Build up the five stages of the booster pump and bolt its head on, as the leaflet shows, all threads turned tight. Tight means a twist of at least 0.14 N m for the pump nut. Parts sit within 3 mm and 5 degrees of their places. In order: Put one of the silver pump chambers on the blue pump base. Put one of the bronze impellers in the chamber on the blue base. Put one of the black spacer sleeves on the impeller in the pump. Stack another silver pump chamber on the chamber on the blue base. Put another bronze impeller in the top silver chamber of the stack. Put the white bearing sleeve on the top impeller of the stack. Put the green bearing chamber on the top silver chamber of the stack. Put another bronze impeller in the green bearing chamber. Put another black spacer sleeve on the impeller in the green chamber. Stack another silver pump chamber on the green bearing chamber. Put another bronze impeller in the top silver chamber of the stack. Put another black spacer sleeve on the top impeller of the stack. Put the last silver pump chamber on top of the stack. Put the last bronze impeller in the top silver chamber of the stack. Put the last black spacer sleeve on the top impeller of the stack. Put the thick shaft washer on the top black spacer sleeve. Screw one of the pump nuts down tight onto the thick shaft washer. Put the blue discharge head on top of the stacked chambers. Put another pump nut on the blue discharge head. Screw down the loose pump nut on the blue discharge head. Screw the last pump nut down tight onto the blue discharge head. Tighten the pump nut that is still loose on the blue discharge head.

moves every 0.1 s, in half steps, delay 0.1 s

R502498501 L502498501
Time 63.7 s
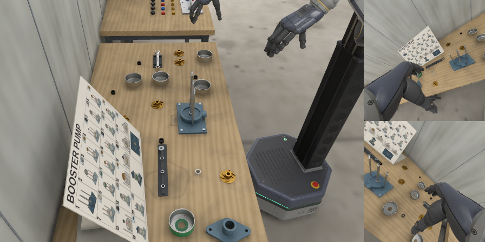C545 R532655562500600500403500476096t515488623i521606624m504606625r487607622l472604602e581647629 L584625458500600500597500524096t515512623i521394624m504394625r487393622l472396602e653616415

Le484514501
Le468532503
R502500501 Le452542509
L502500501e456538510
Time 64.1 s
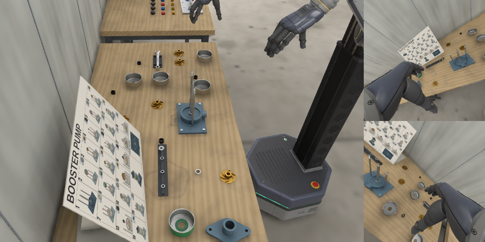C545 R532655562500600500403500476096t515488623i521606624m504606625r487607622l472604602e581647629 L584625458500600500597500524096t515512623i521394624m504394625r487393622l472396602e650619415

Le477518507
hold
hold
L504498502
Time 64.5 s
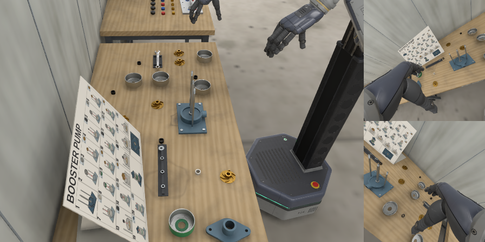C545 R532655562500600500403500476096t515488623i521606624m504606625r487607622l472604602e581647629 L584625458500600500597500524096t515512623i521394624m504394625r487393622l472396602e645624416

hold
B501501499
B506504496
B516511491
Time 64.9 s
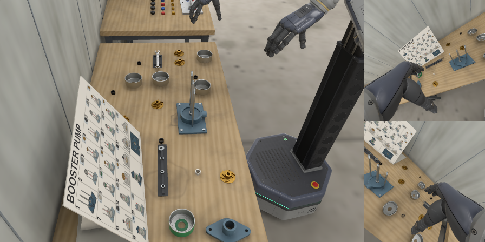C545 R532655562500600500403500476096t515488623i521606624m504606625r487607622l472604602e581647629 L584625458500600500597500524096t515512623i521394624m504394625r487393622l472396602e644624416

B528518486
B537525481
B544529477
B548532474
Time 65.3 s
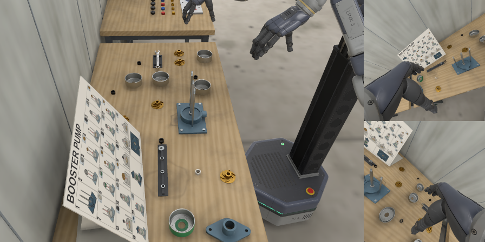C545 R522655558500600500402500481096t515488623i521606624m504606625r487607622l472604602e576647623 L569625452500600499598500519096t515512623i521394624m504394625r487393622l472396602e630624408

B550532473
B549532473
B546530475
B540526478
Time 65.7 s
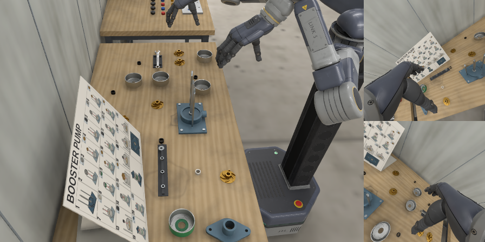C545 R505655551500600500401500489096t515488623i521606624m504606625r487607622l472604602e565647612 L543625441500600500599500511096t515512623i521394624m504394625r487393622l472396602e601624393

B532521482
B523515487
B512508494
hold
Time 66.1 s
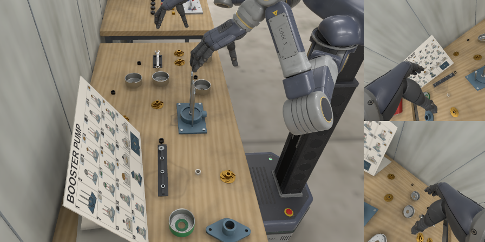C545 R495655547500600500400500494096t515488623i521606624m504606625r487607622l472604602e557647606 L527626436500600500600500506096t515512623i521394624m504394625r487393622l472396602e581624384

hold
hold
hold
hold
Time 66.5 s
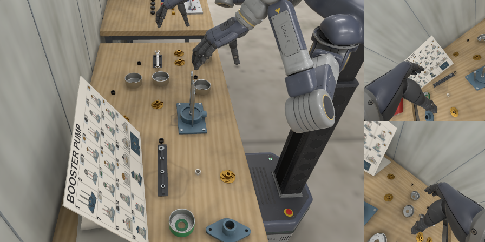C545 R496654548500600500400500494096t515488623i521606624m504606625r487607622l472604602e556647605 L529625437500600499600500506096t515512623i521394624m504394625r487393622l472396602e580624384

hold
hold
hold
hold
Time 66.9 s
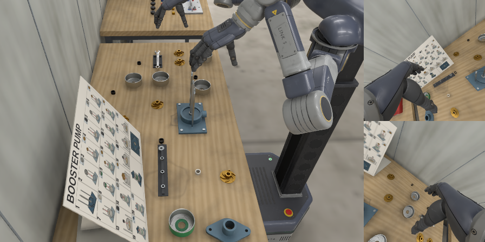C545 R495655548500600500400500494096t515488623i521606624m504606625r487607622l472604602e556647605 L528625436500600500600500506096t515512623i521394624m504394625r487393622l472396602e580624384

hold
R500504500 L500504500
R500516500e498516499 L500516500e497516501
R502532501e498532499 L502530501e497532501
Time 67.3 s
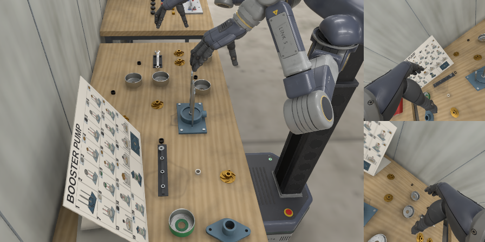C545 R495656548500600500400500494096t515488623i521606624m504606625r487607622l472604602e556648605 L528626436500600500600500506096t515512623i521394624m504394625r487393622l472396602e580624384

R504544502e498544499 L504542502e500544500
R502550501e501550498 L504550502e500552500
R503552499e503552499 L503554499e500554500
R503544499e501544498 L503546499e500546500
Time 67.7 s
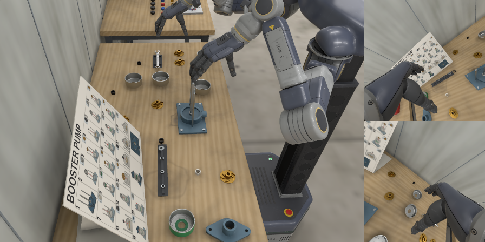C545 R495666548500600500400500494096t515488623i521606624m504606625r487607622l472604602e556657605 L528636436500600500600500506096t515512623i521394624m504394625r487393622l472396602e580634384

R502536501e498538499 L502536501e500538500
R504534502e498536499 L504534502e497536501
R504528502e496532498 L504528502e497532503
R502514501e494520499 L502516501e497520503
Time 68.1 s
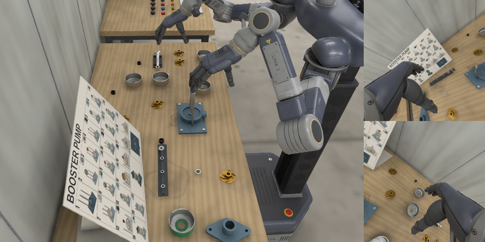C545 R495675548500600500400500494096t515488623i521606624m504606625r487607622l472604602e557666605 L528645436500600500600500506096t515512623i521394624m504394625r487393622l472396602e580643384

hold
hold
hold
hold
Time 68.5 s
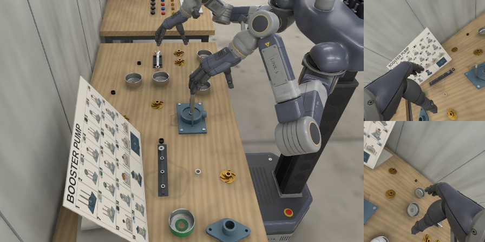C545 R495676548500600500400500494096t515488623i521606624m504606625r487607622l472604602e556669605 L528646436500600500600500506096t515512623i521394624m504394625r487393622l472396602e580645384

hold
Lm500503500
Li498500500m500520498r500513502l500503502
Li496500500m500547483r501546492l502524507
Li495500500m502556459r502561468l506556494
Lm502541454r502551450l507562465
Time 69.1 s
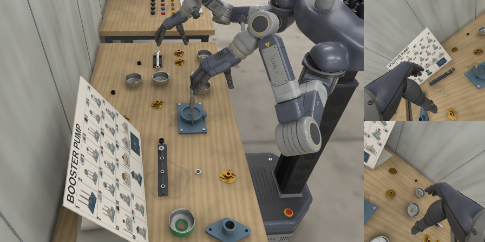C545 R495676548500600500400500494096t515488623i521606624m504606625r487607622l472604602e556669605 L528646436500600500600500506092t515512623i519394624m504416622r488410623l472402605e580645384

Li498500500m502517466r501521455l504540454
Lr501505474l502511463
Ll501500487
Ll500498496
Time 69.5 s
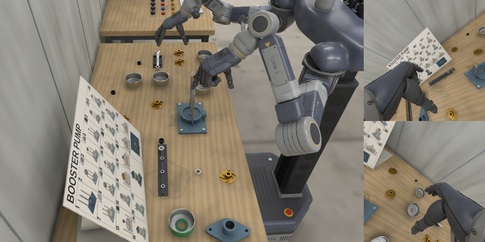C545 R495676548500600500400500494096t515488623i521606624m504606625r487607622l472604602e556669605 L528646436500600500600500506071t515512623i516395624m506457576r489459570l478463565e580645384

Rm500497500 Lr500500498l500499498
Ri498500500m500480498r500487501l500497502
Ri496500500m501453483r500460494l502476507
Ri495500500m502444459r502439468l506444494
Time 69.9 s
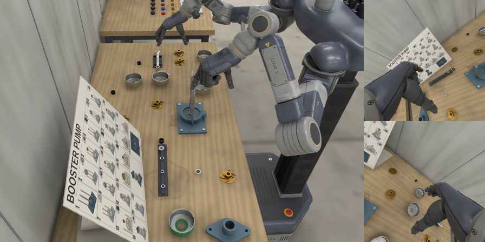C545 R495676548500600500400500494096t515488623i521606624m504601625r487604622l472604603e556669605 L528646436500600500600500506072t515512623i516395624m506457575r490460566l478461560e580645384

Rm502459454r503448451l507438465
Ri498500500m502483466r502474452l505460454
Rr501495473l502489463
Rr500500490l500501487
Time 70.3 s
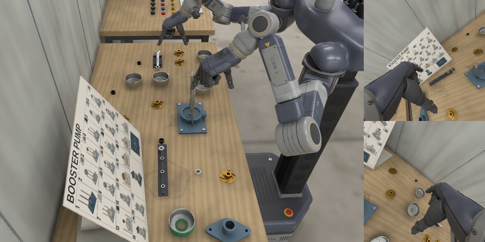C545 R495676548500600500400500494071t515488623i516604624m506544577r490540572l479537569e556669605 L528646436500600500600500506072t515512623i516395624m506457575r490460566l478461560e580645384

R503500499t500501500i499499500r500500497l500502494 Lt500498500i500501500
R515516500496498500500t500504501i500496501m500500499 L495516506502502501500t500490501i499509501e510506493
R535538501490496498500t500502501i500499501l501500498 L481542513506502501500t500488501i500511501e524508487
R551560504486494498500 L471566520509504500500t500485501i500516501e526516486
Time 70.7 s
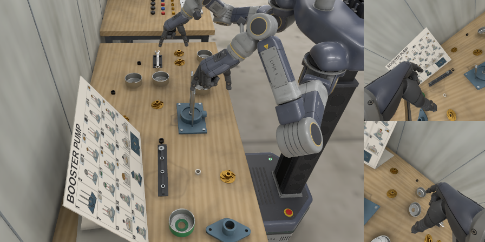C545 R497679548500600498400500493068t515490624i515603625m507543574r490540566l478539560e557670605 L526649437500600501600500505063t515506624i515400625m506457575r490460566l478461560e581646384

R562574504481492498500i500501500 L465582523513506500500t500486500i500514500
R566580504479492497500 L460588525513506500500t500487500i500513500e498566504
R567580502480490495500 L457590526513504501500t500486500i500513500e495564511
R567580502480490495500 L459592527513504501500t500487500i500513500e495578515
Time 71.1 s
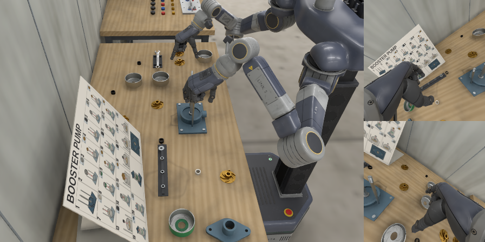C545 R511695548503599484401501487068t515490624i515603625m507543574r490540566l479539560e574689608 L518667443501599510600499502037t515490624i515418625m506457575r490460566l478461560e584654382

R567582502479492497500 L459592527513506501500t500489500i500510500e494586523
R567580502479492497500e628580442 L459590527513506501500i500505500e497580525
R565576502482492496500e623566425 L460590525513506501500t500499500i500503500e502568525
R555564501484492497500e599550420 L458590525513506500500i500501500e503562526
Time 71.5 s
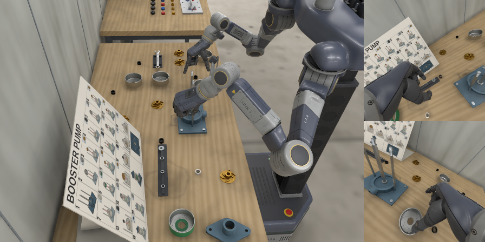C545 R525713548507595469402500480068t515490624i515604624m507543574r490540566l479539560e601708599 L508688449502598520600499497020t515478624i515428625m506457575r490460566l478461560e583671387

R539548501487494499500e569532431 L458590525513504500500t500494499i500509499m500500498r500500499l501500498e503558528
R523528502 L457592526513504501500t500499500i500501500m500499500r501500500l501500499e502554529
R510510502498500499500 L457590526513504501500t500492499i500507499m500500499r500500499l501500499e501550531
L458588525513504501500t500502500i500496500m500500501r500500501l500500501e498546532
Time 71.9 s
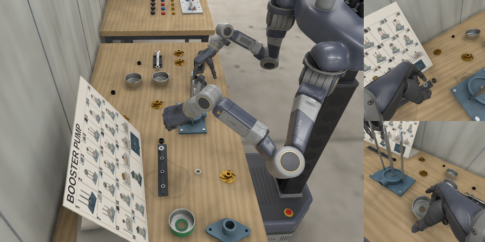C545 R532722547508592462403499477068t515490624i515604624m507543574r490540566l479539560e618716584 L499708455503595529600499493015t515475624i516433625m506457574r490460565l479461559e583684393

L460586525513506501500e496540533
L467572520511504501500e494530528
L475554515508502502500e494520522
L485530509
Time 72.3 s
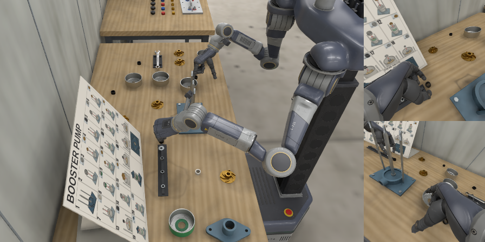C545 R532722547509592462403500477068t515490624i515604624m507543574r490540566l479539560e618716584 L490725461505593538599499489018t515477624i516430625m506457574r490460566l479461560e582692400

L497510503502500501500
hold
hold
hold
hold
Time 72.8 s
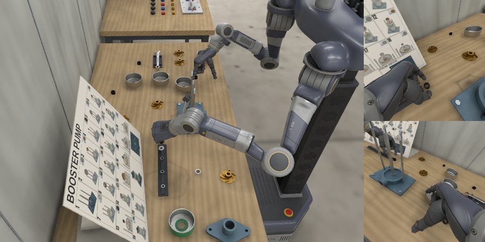C545 R533722547509592462403500477068t515490624i515604624m507543574r490540566l479539560e618716584 L489728461505592539599500489019t515477624i516430625m506457574r490460566l479461560e581694401

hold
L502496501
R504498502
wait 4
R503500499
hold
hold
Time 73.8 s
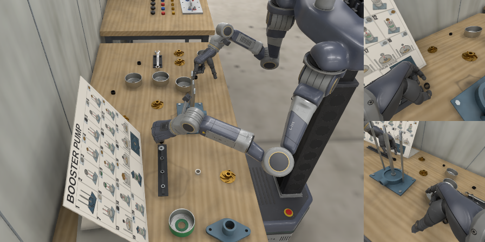C545 R533722547509592462403500477068t515490624i515604624m507543574r490540566l479539560e618716584 L489728461505592539599500489019t515477624i516430625m506457574r490460566l479461560e581694401

hold
R475500506500506500500
R448500513500512500500
R430500518500516500500
R423500519500520500500
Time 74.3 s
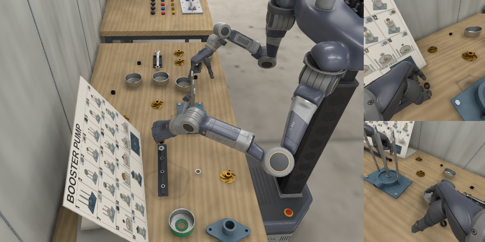C545 R527722549507592462402500481068t515490624i515604624m507543574r490540566l479539560e614716587 L489727461505592539599500489019t515477624i516430625m506457574r490460566l479461560e581694401

R433498515500516500500
R454498509499512502500
R478498505
R495498502
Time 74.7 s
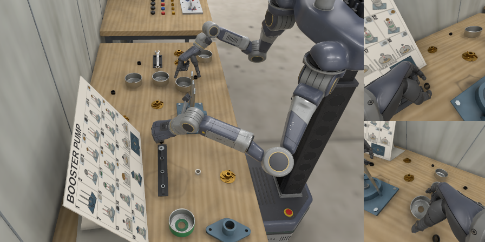C545 R512722552503592461400500492068t515490624i515604624m507543574r490540566l479539560e603712593 L489728461505592539599500489019t515477624i516430625m506457574r490460566l479461560e581694401

Re498496508 L503498499
hold
hold
hold
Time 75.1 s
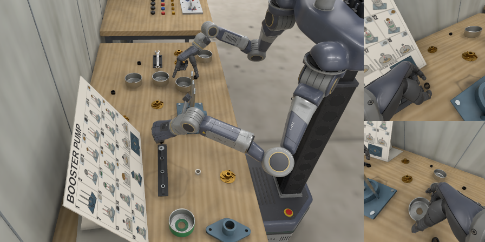C545 R511721552502592461400500493068t515490624i515604624m507543574r490540566l479539560e602712594 L489728461505592539599500489019t515477624i516430625m506457574r490460566l479461560e581694401

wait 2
R500516500500502500500
R496532500
R496534500
R500528500t500506501i500496501
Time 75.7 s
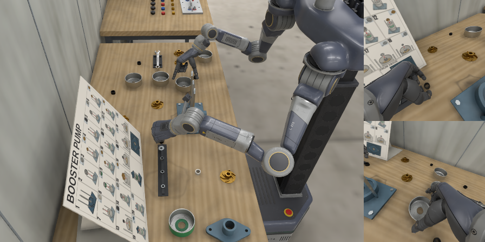C545 R511725552502592461400500494068t515490624i515604624m507543574r490540566l479539560e604713592 L489727461505592539599500489019t515477624i516430625m506457574r490460566l479461560e581694401

R503526499t500507501i500495501
R503522499i500494500
R502512501t500504500i500495500
Rt500503500i500495500
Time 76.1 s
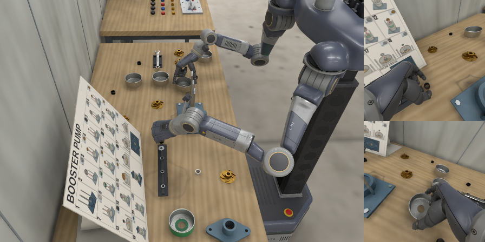C545 R510731552502592461400500494060t515496625i515599626m507543574r490540566l479539560e606715589 L489728461505592539599500489019t515477624i516430625m506457574r490460566l479461560e581694401

Rt499503499i499500500
Rt499503499
Rt500502500i500494501
Rt500511501i500485501m500500498r500501498l500501498
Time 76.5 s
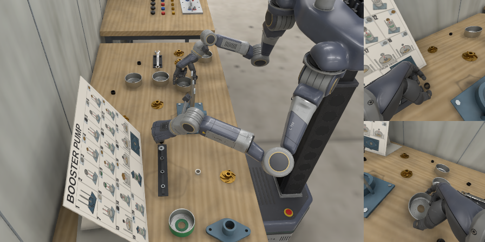C545 R510732552502592461400500494056t515500624i515597625m507543574r490540566l479539560e606715588 L489728461505592539599500489019t515477624i516430625m506457574r490460566l479461560e581694401

R503496499t501519501i501477501m500500497r500500497l500500497
R503472499t501523501i501477501m500500497l501500497
R503444495500502500500t501525500i501476500m500500497r500500497l501500497
R505424480500512500500i502477500m500500497r500500497e463478532
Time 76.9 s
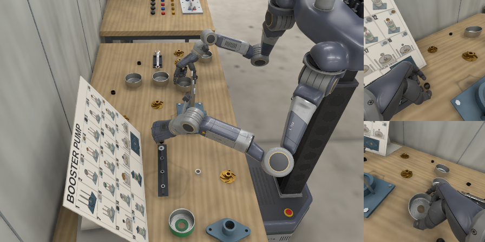C545 R510731552502592461400500494053t515500624i515593625m507543572r490540564l479539558e605715589 L489728461505592539599500489019t515477624i516430625m506457574r490460566l479461560e581694401

R508412468500522500500m500500497l500500498
R510408459500530500500m500500497r500500497l500500498
R511412452500532500500
R510414450500534500500t503524500m500500497r500501497l500501498
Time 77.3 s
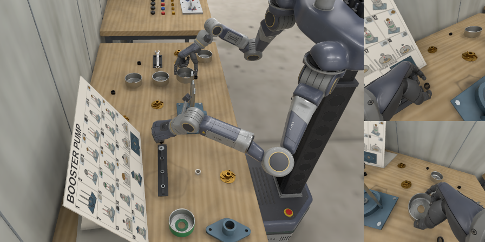C545 R511712546497592461400500509053t514501625i515593626m507543568r490540560l479539555e596710595 L489727461505592539599500489019t515477624i516430625m506457574r490460566l479461560e581694401

R509414451500534500500
R509414451500534500500m500500497r500501498l500501498e375436493
R511416452500532500500e373426479
R511426457498528499500e388420475
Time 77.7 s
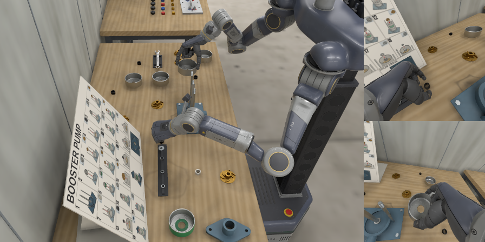C545 R513693535487592464406500534053t515501625i515593626m507544565r490541558l478540552e572700595 L489727461505592539599500489019t515477624i516430625m506457574r490460566l479461560e581693401

R510438460498524499500m500501499r500501499l500501499e406404489
R509446462500522500500e418368511
R509452456500522500500e427332510
R510456450500526500500r499502499e439318485
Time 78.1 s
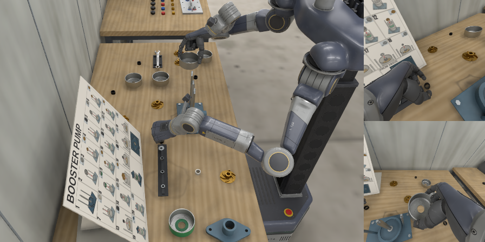C545 R514679526480592467414500552053t515501625i515593626m507544563r490541556l478541551e550677592 L489728461505592539599500489019t515477624i516430625m506457574r490460566l479461560e581694401

R511464437498530499500e449332448 Le497498501
R515478421498532499500e460356415
R515490415500532500500e472384390
R514496416499530502500e484414387
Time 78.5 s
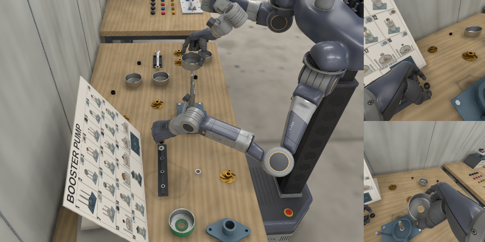C545 R516673512474592472427500569053t515501625i515593626m507544563r490543556l478542551e538641581 L489728461505592539599500489019t515477624i516430625m506457574r490460566l479461560e581694401

R512506435497526501500e494446407
R508518464497520501500e498480437
R506520487500514500500e497498468
Re499502488
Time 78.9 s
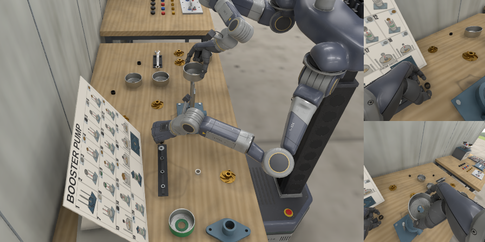C545 R518674498468592477441500581053t515501625i515593626m507544563r490543556l478542551e536628561 L489728461505592539599500489019t515477624i516430625m506457574r490460566l479461560e581693401

hold
hold
R502496501
hold
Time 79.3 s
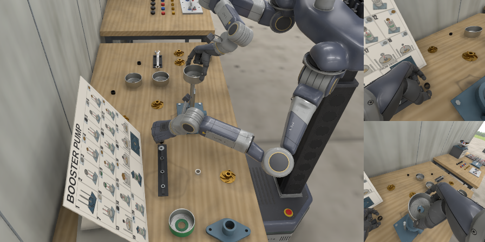C545 R518676497467592479445500584053t515501625i515593626m507544563r490543556l478542551e536628559 L489728461505592539599500489019t515477624i516430625m506457574r490460566l479461560e581694401

hold
hold
hold
hold
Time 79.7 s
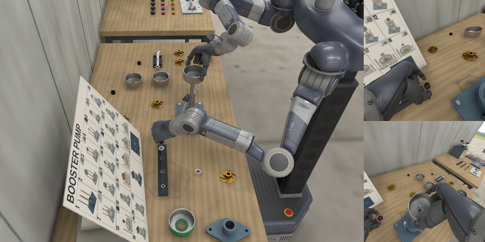C545 R518676497468592479445500583053t515501625i515593626m507544563r490543556l478542551e536628559 L489728461505592539599500489019t515477624i516430625m506457574r490460566l479461560e581694401

R504508502e500496504
R501520503e501496503
R501530503e497508501
R501536503e496518500
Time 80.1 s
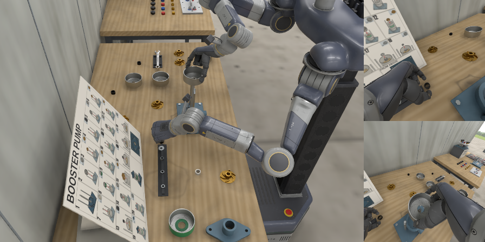C545 R518678497468592479445500583053t515501625i515593626m507544563r490543556l478542551e536628559 L489727461505592539599500489019t515477624i516430625m506457574r490460566l479461560e581694401

R504550502e494522499
R504560502
R504570502
R504576502
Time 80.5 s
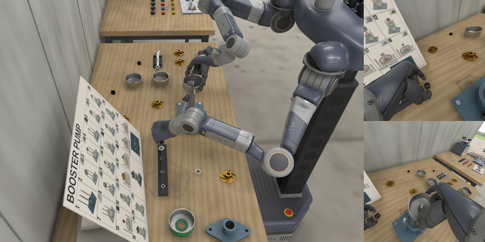C545 R518690497468592479445500583053t515501625i515593626m507544563r490543556l478542551e535633558 L489727461505592539599500489019t515477624i516430625m506457574r490460566l479461560e581693401

R504578502e494542493
R502578501e496538489
R501576503e498542490
R503572503e499540493 Le497504501
